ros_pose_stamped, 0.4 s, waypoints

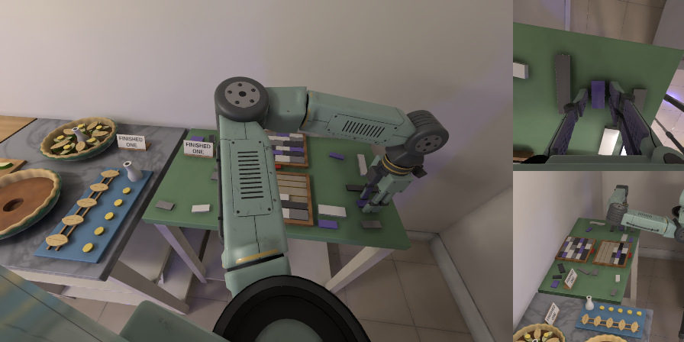R 654 -159 821, 0 0 -100, -92 -39 0, 36. Base. Head 22 48. Camera 229 29 1314, 62 25 -74, 37 -93 0
pose: {position: {x: 0.6540, y: -0.1590, z: 0.8215}, orientation: {x: 0.835, y: -0.550, z: 0.001, w: 0.001}}
gripper: {position: 0.0357}
base: {forward: 0.0000, left: 0.0000, turn_left: 0.000}
head: {pan: 0.377, tilt: 0.838}

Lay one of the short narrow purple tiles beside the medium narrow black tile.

pose: {position: {x: 0.6540, y: -0.1590, z: 0.8195}, orientation: {x: 0.834, y: -0.551, z: -0.003, w: 0.002}}
gripper: {position: 0.0157}
base: {forward: -0.0001, left: 0.0001, turn_left: 0.000}
head: {pan: 0.365, tilt: 0.836}
